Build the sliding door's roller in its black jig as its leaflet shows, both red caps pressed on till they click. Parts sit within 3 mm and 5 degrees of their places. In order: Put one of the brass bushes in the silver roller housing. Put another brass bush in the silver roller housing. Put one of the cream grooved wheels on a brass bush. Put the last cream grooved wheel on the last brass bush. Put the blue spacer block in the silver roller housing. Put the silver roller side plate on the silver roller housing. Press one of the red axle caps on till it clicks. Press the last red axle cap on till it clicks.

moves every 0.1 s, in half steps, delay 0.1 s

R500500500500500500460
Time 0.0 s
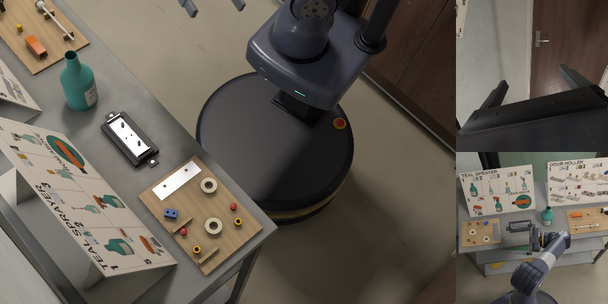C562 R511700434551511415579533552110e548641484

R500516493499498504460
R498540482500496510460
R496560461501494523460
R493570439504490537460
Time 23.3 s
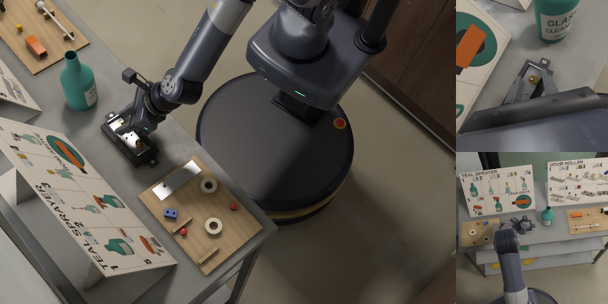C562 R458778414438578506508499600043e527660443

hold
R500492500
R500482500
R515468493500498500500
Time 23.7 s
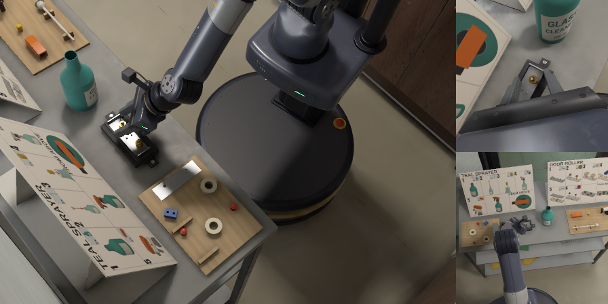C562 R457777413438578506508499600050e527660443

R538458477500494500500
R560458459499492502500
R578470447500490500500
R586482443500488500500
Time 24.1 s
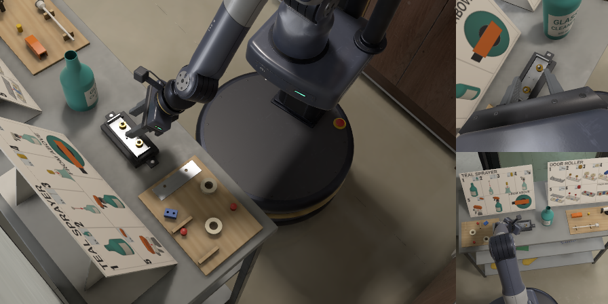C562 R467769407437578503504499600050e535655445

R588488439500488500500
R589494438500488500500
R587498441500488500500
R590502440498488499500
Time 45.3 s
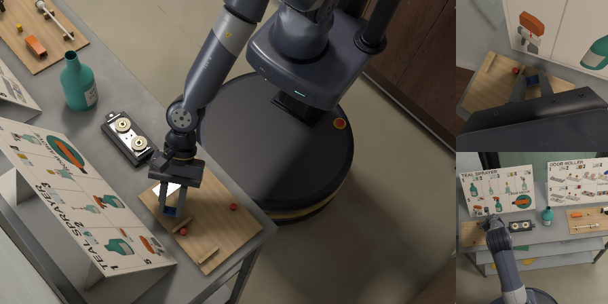C562 R490777358488577437402499518027e530663435

R472462548496556502500
R470476550498558499500
R470482550498558499500
R471486553498562499500
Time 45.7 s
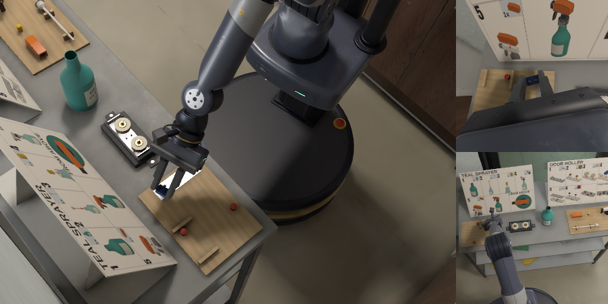C562 R485768367464575444416499554027e537656441

R471490553498562499500
R471494553500560500500
R469494552500560500500
R472496551498560499500
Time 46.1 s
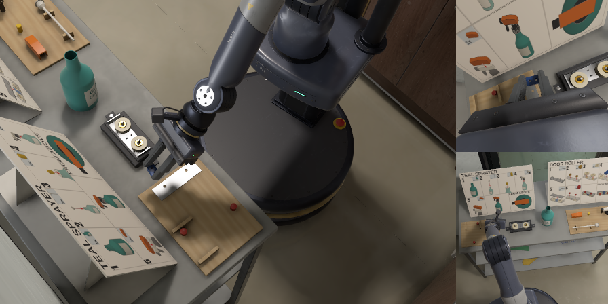C562 R478766378443575465448501585027e540654442

R473498550498560499500
R473500550498560499500
R474502548498560499500
R475502546498560499500
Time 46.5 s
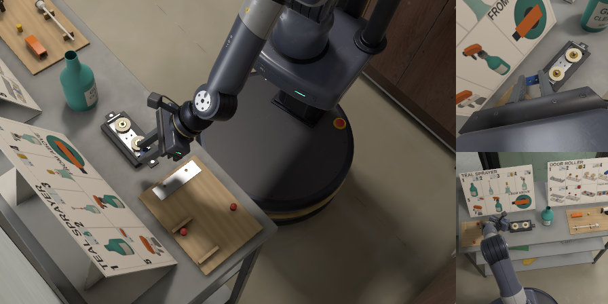C562 R472766389434575492490502599027e540656439

R477506545498560499500
R478508546499560497500
R478510546499560497500
R479514544501560496500
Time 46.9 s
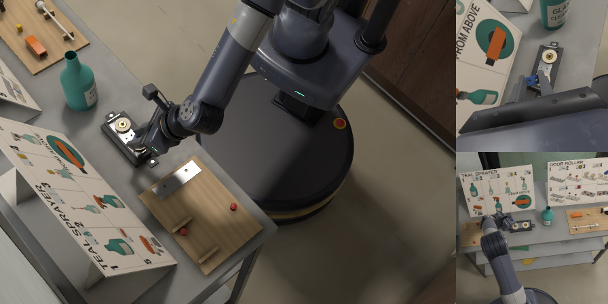C562 R467767398438576520535503594027e536660435

R479520541501560496500
R483524532502546494500
R491526520503528495500
R498518511
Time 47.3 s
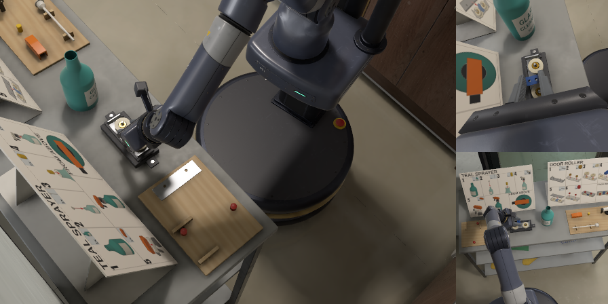C562 R462772407455578544570501571027e528668431

R499508504500502500500
hold
hold
hold
R500502500500502500500
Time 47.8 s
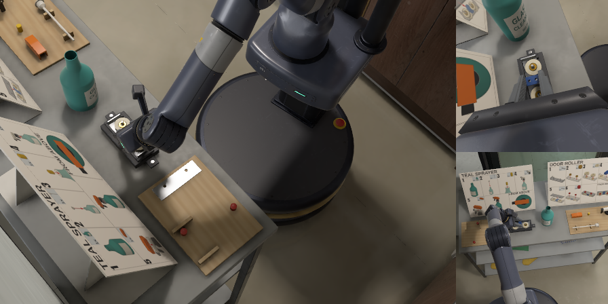C562 R462774408457578546573500568027e526670430

R500506500
R500508500
R499508502
R501508503
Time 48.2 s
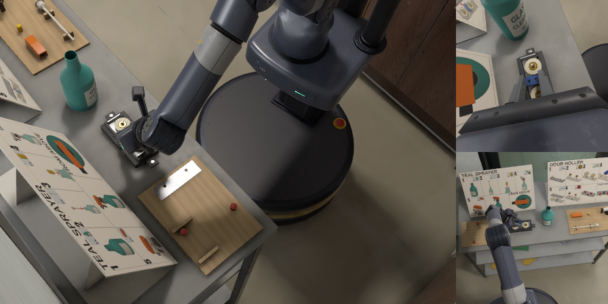C562 R462776408458578547574499567027e525671429

R501508503
R502508501
R502508501
hold
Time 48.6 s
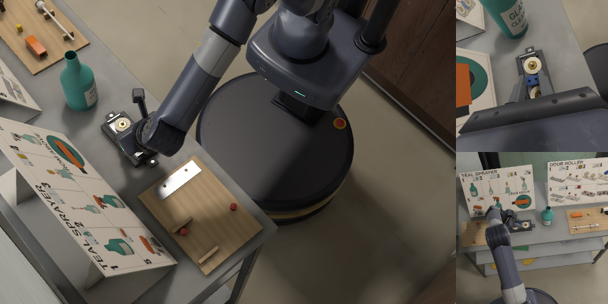C562 R462778408458578547574499567027e525672428

hold
R501500503498500499521
hold
hold
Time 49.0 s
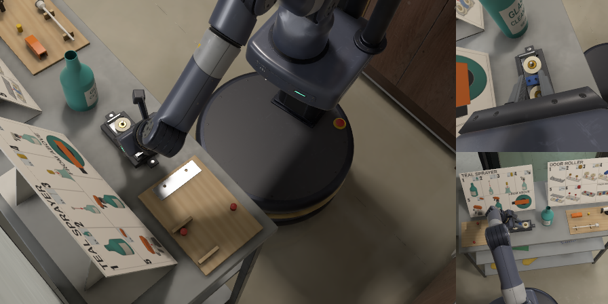C562 R462778408458578547574500567032e525672428

hold
R500496500
R500484500
R503472499500496500500
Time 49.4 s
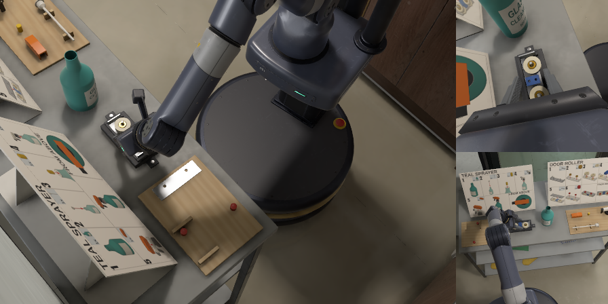C562 R462778408458578546574500567048e525672428

R515460489500478500500
R529456476500456500500
R537466467500444500500
R538480466500440500500
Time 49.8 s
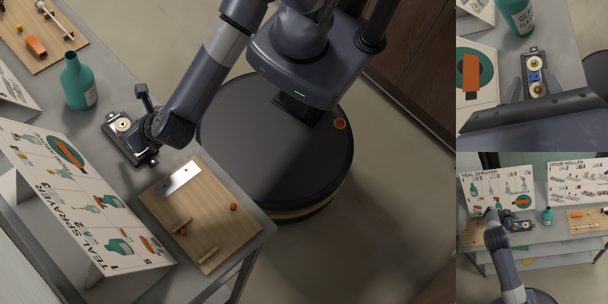C562 R465771405451578539561499579048e530665432

R537488465500440500500
R539492464500438500500
R539496464500438500500
R541500462498438499500
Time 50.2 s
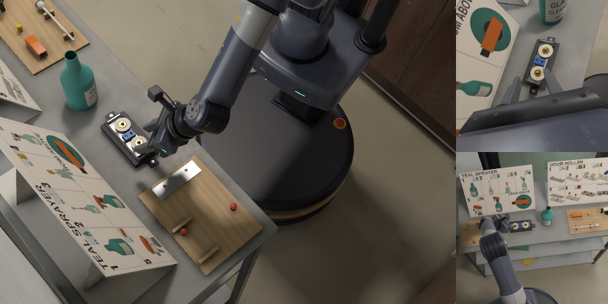C562 R473767396439578513520499598048e539657437

R541502462498438499500
R541506462500438500500
R541510462500440500500
R539514464498440499500
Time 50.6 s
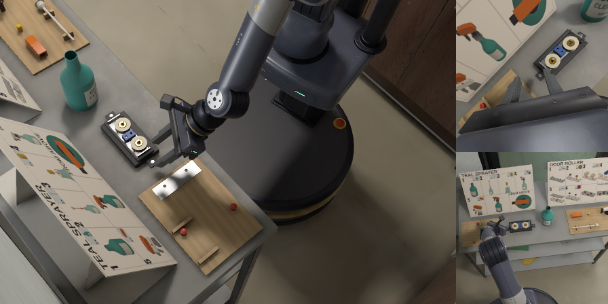C562 R482768388439578484474499596048e544653441

R533518469498450499500
R526520477500460500500
R519522484500472500500
R514522490498482499500
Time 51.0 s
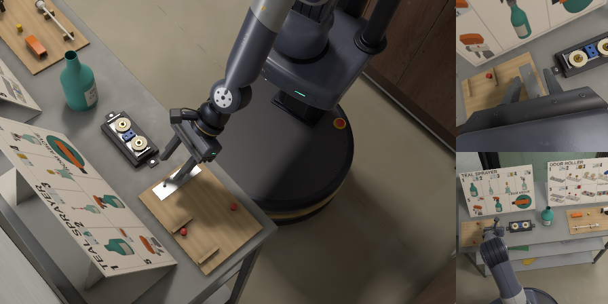C562 R490772381450578463439499580048e543653441

R508520496498490499500
R503518499500494500500
R500510500
hold
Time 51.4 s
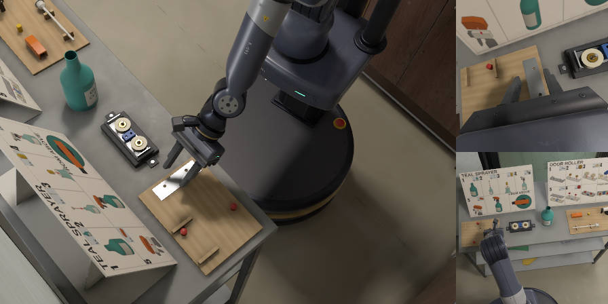C562 R492777379454578458432499573048e540656439

hold
R502500501
R502502501
R501506503
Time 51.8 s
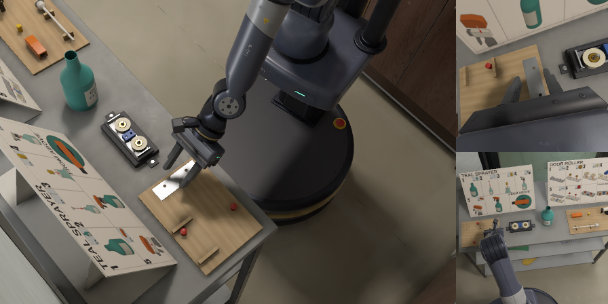C562 R492777379454578458432499573048e540656438

R499508502
R499508502
R499508502
R501508503
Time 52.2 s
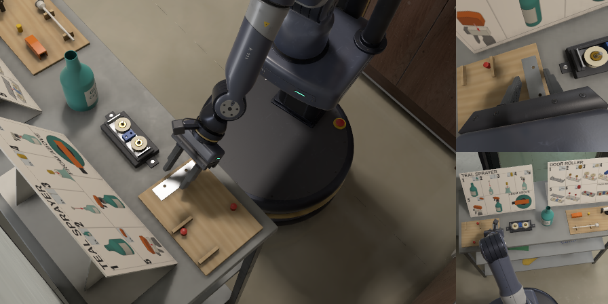C562 R492779379454578458432499573048e540657437

R502508501
R502508501
R500510500
R499508502
